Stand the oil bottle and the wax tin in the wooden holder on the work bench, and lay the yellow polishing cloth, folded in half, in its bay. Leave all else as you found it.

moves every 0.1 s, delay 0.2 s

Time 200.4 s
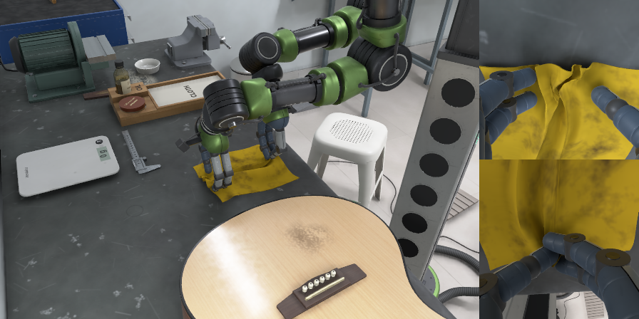C536 R519652465499600501454498589000t500491642i512495644m488503643e583585527 L487656447501600499454501589048t500538645i512473647m488474648e573594467

Lt500475493i500516494m500517494
L501502501t500480494i500516496m500514496
L502501500t500486496i500513497m500512497
L502501499i500509499m500509499
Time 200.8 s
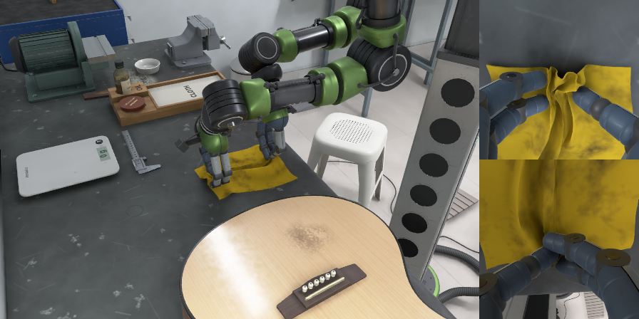C536 R519652466499600501454499589000t500491642i512495644m488503643e583585527 L486657448501600499455501589009t500514640i512486642m488489642e573594467

L502501500t500494499i500508499m500508499
L501503500t500495500i500507499
Lt500497501i500505500m500504500
Lt500500502i500502501m500501501
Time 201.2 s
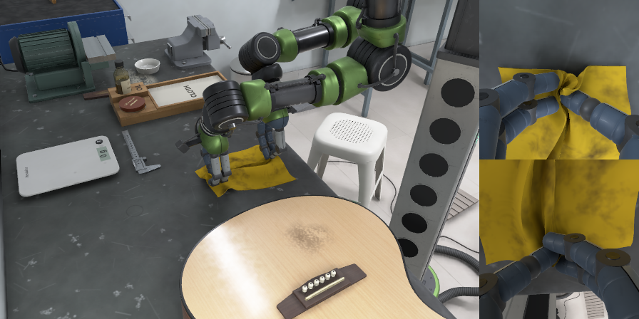C536 R519652465499600501454498589000t500491642i512495644m488503643e583585527 L486657448500600499455501589000t500510640i512492643m488494643e573594467

Lt500502502i500500501m500500501
Lt500503502i500499502m500499502
Lt500504502i500497502m500497502
Lt500505502
Lt500505502
Li500496502m500496502
hold
Lt500507503i500494503m500494503
Lt500520506i500479506m500479506
Lt500541505i500457505m500456505
Lt500551503i500447503m500448504
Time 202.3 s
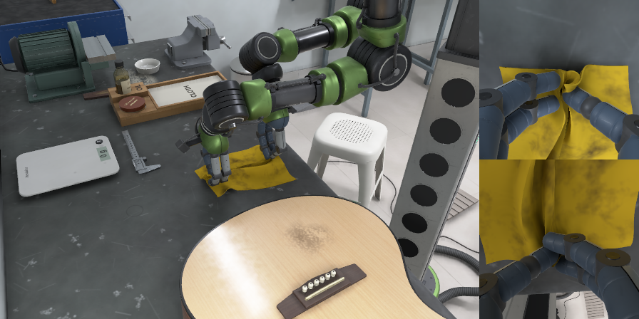C536 R519652465499600501454498589000t500491642i512495644m488503643e583585527 L486657448500600499455501589002t500512642i512492644m488494644e573594467

Lt500551498i500445498m500445498
L503507500t500544494i500451493m500450493
L503505499t500524494i500460490m500454490
Lt500502499i500481494m500459488
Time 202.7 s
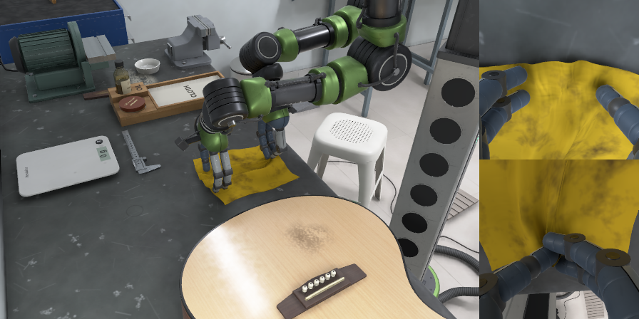C536 R519652466499600501454499589000t500491642i512495644m488503643e583585527 L486656449500600499455501589089t500560646i512450649m488458649e573594467

Lt500494502i500503501m500477491
Lt500486504i500516506m500513504
L502501501t500478505i500524507m500531509
L502501501499500500500t500471505i500525506m500538510
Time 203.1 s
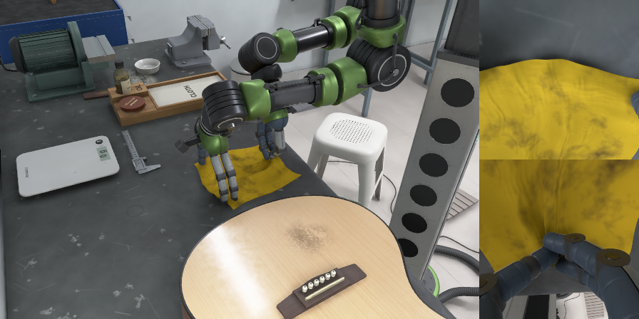C536 R519652465499600501454498589000t500491642i512495644m488503643e583585527 L486657448501600500455501589126t500572643i512425643m488416638e573594467

Lt500476504m500526505
Lt500485502i500513502m500513502
Lt500493500i500506500m500506500
L502504500t500498499i500502499m500501499
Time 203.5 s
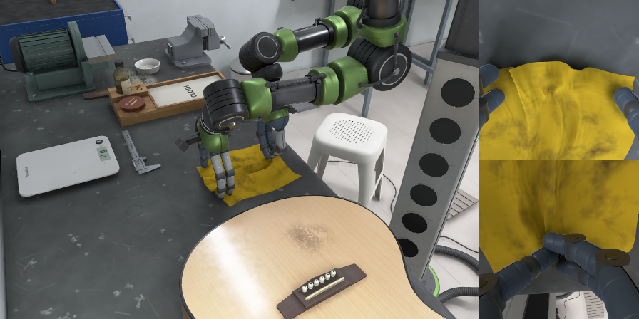C536 R519652466499600501454499589000t500491642i512495644m488503643e583585527 L486656448500600499455501589093t500556647i512443649m488447648e573594467

Lt500499499i500501499m500500499
hold
L502502500m500501500
Li500502500
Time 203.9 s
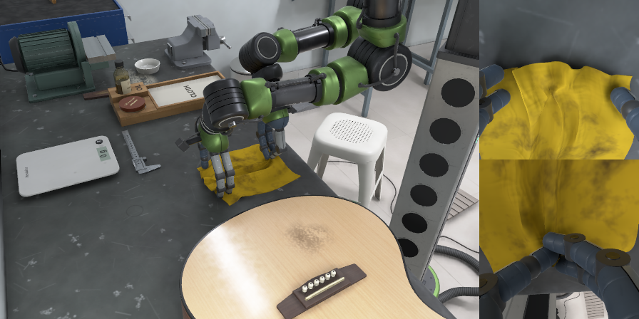C536 R519652465499600501454498589000t500491642i512495644m488503643e583585527 L486656448500600499455501589093t500556646i512444647m488448647e573594467

Lt500499500m500501500
hold
Lt500499500i500501500
hold
hold
hold
hold
hold
hold
Lt500499500
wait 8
Lm500499500
L502502500t500505502i500495501m500493501
L502503499t500514501i500486500m500483500
L503503497t500518500i500482500m500478500
L503504497t500519498i500486499
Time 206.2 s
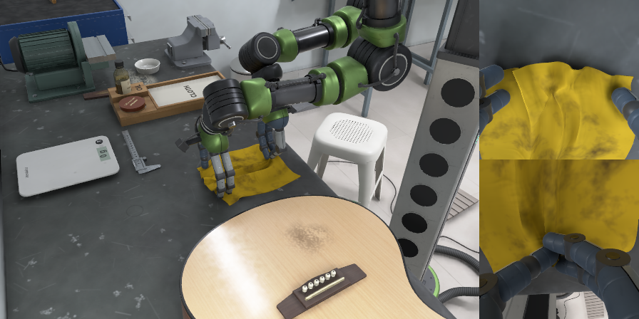C536 R519652465499600501454498589000t500491642i512495644m488503643e583585527 L486656447500600499455501589100t500558647i512440648m488443648e573594467

L503504498t500518496m500492499
L502504498t500515495
L503503498t500511495
L503502496m500499499
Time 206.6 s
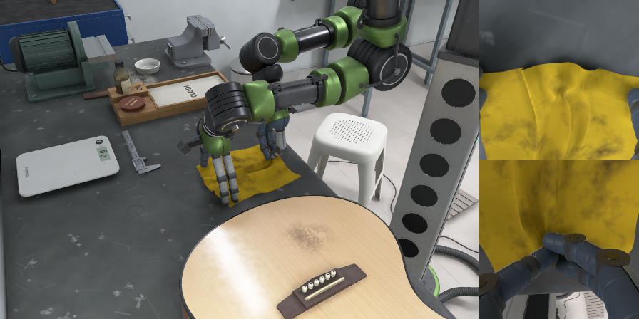C536 R519652465499600501454498589000t500491642i512495644m488503643e583585527 L487657446500600500454500589126t500577645i512426647m488427647e573594467

L504501495t500502499
L504502494t500499500m500497499
L504502494t500495502
L504502495t500493503m500495499
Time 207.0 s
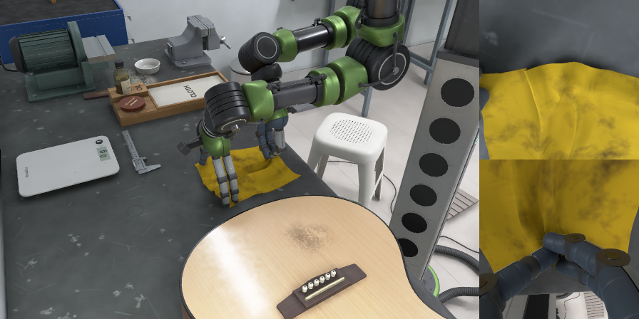C536 R519652466499600501454499589000t500491642i512495644m488503643e583585527 L488657445501600498455502589126t500582642i512426647m488429647e573594468

L503502496t500493503m500494498
L503502496t500493503
Lt500492503m500496498
Lt500492504m500496499
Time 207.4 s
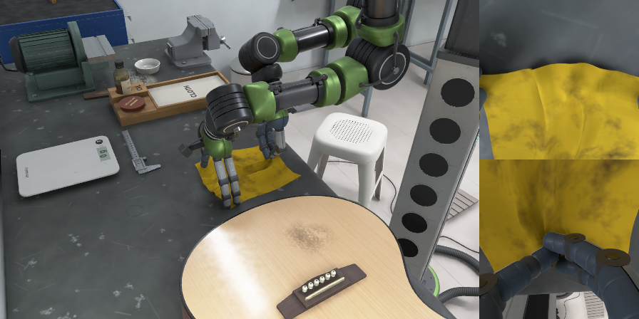C536 R519652466499600501454499589000t500491642i512495644m488503643e583585527 L488657444501600499455501589126t500580643i512426647m488426647e573594468

Lt500492504
Lt500491504
Lt500490504
Lt500490504i500501500
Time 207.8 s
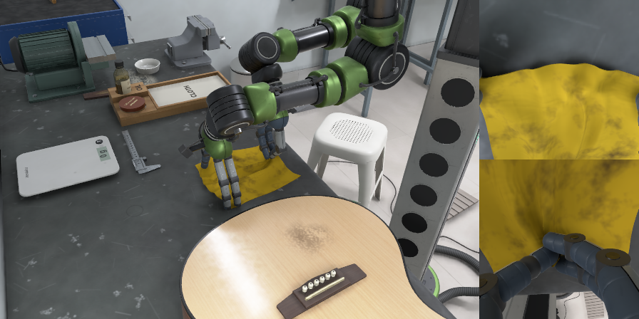C536 R519652465499600501454499589000t500491642i512495644m488503643e583585527 L488657443500600500455500589126t500577645i512426647m488423646e572594468

Lt500490504m500500499
L501498500500500500500t500496502i500509500m500510501
L502495499499500499500t500497501i500512500m500514501
L502491499t500499501i500512500m500514501
L502488500i500511500m500512500
L501488501t500501500i500511500m500511500
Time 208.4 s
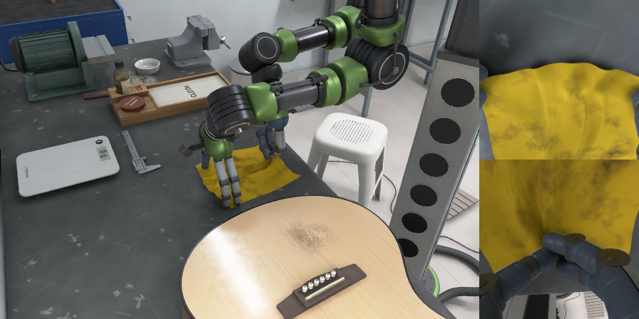C536 R519652465499600501454498589000t500491642i512495644m488503643e583585527 L489656443500600500455501589123t500574646i512435647m488434647e572594468

L501490502499500500500i500511500m500511500
L500493502i500511500m500511500
Li500511500m500511500
L500498501t500491502i500505500m500505500
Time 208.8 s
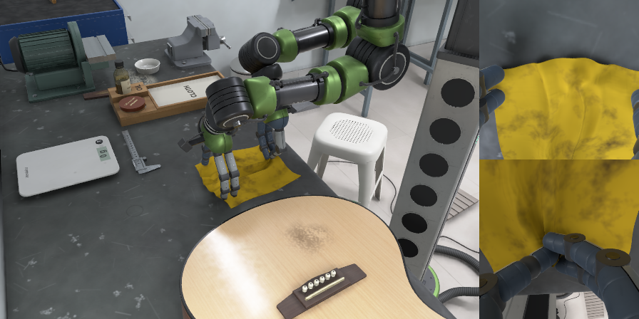C536 R519652465499600501454498589000t500491642i512495644m488503643e583585527 L489653443501600499455502589111t500575646i512448647m488447647e573594468

L500499502t500467505i500519498m500519499
L500499502t500494499i500503500m500504500
L500499502t500496497
L500499502t500503495
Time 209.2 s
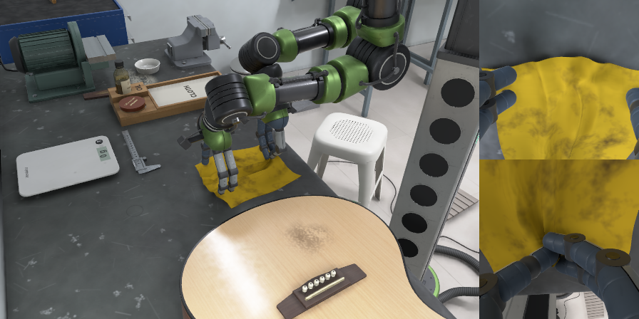C536 R519652465499600501454498589000t500491642i512495644m488503643e583585527 L488652444501600498455502589081t500558650i512461646m488460647e573594468

L499499502t500495498i500497500
L500499502t500491499
L500499502t500489500
L500499502t500489500
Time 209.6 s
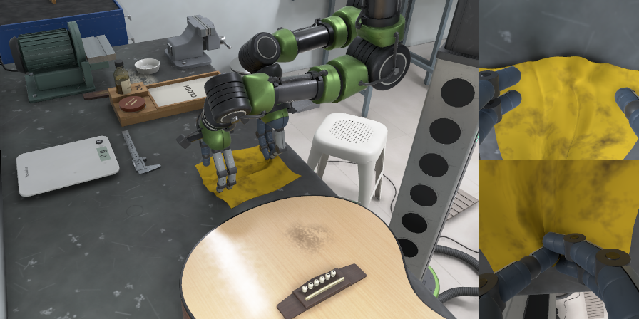C536 R519652465499600501454498589000t500491642i512495644m488503643e583585527 L488652444501600498455502589082t500557646i512458647m488458647e573594468

L500499502i500506499m500506499
Lt500474497i500521497m500521497
L501499501t500496500i500499500m500499500
hold
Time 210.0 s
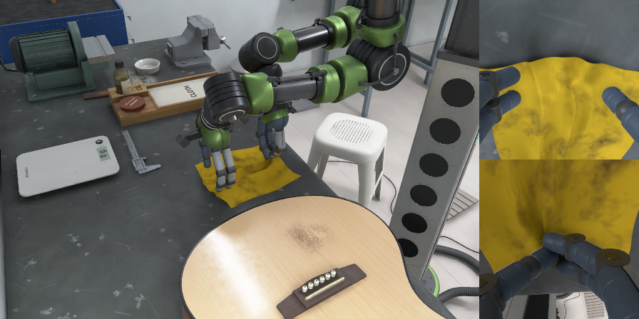C536 R519652465499600501454498589000t500491642i512495644m488503643e583585527 L487652445501600498455502589068t500546646i512460646m488461646e573594467

hold
Lt500505500
hold
L501502502500499500500t500496500i500504500m500504500
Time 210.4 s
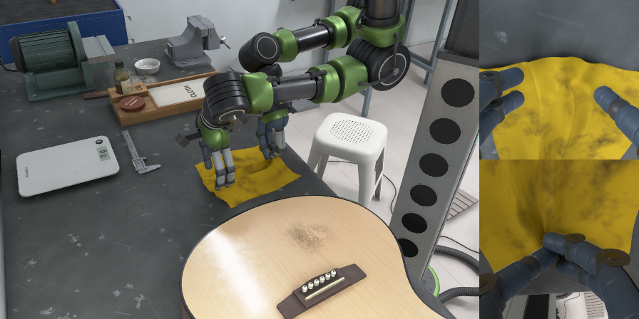C536 R519652465499600501454498589000t500491642i512495644m488503643e583585527 L487652445501600498455502589066t500542646i512459647m488459647e573594467

L500507504500496500500t500480496i500515498m500515498
L500510505500495500500t500496500i500503500m500503500
L500511504t500479495i500517497m500517497
L501509502t500507502i500496501m500496501
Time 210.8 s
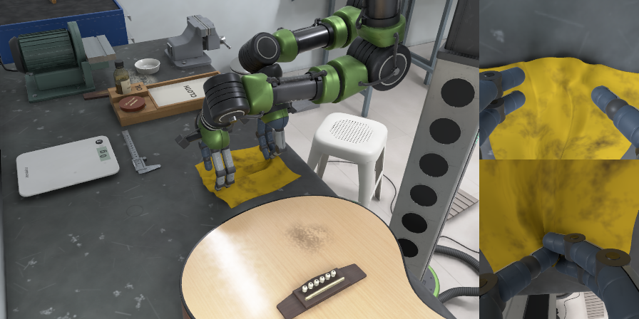C536 R519652465499600501454498589000t500491642i512495644m488503643e583585527 L487654446501600498452502588047t500531644i512467646m488467646e573594467

L501507501
L501505500t500512502
hold
Lt500507501
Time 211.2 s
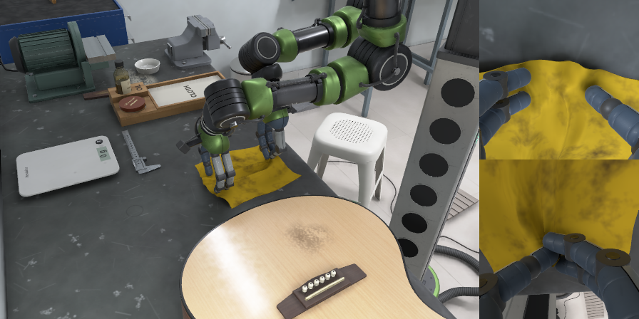C536 R519652465499600501454498589000t500491642i512495644m488503643e583585527 L487656446501600499451502587051t500532645i512465647m488464647e574594467

Lt500508501i500497500
Lt500508501m500498500
Lt500509501i500496500
Lt500497501i500504500m500505500
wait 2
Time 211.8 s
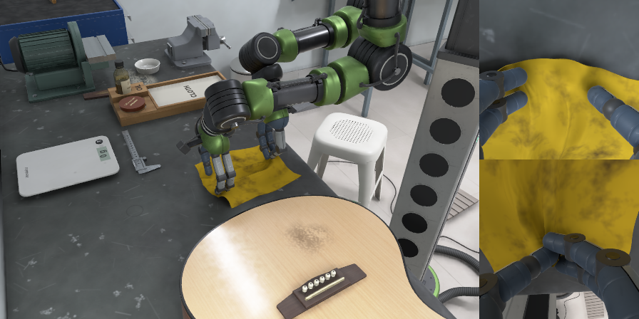C536 R519652465499600501454498589000t500491642i512495644m488503643e583585527 L487656446501600499451501587053t500534645i512464646m488464647e573594467

Lt500495500i500505500m500505500
Lt500495500i500505500m500505500
Lt500495500i500505500m500505500
Li500505500m500505500
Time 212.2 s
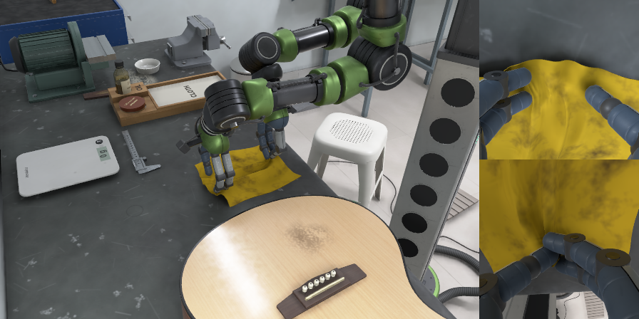C536 R519652466499600501454498589000t500491642i512495644m488503643e583585527 L487656447500600499451501587045t500532646i512470647m488470647e573594467

Lt500499500i500505500m500506500
Li500505500m500506500
Li500505500m500506500
Lt500499500i500505500m500506500
Lt500499500i500505500m500506499
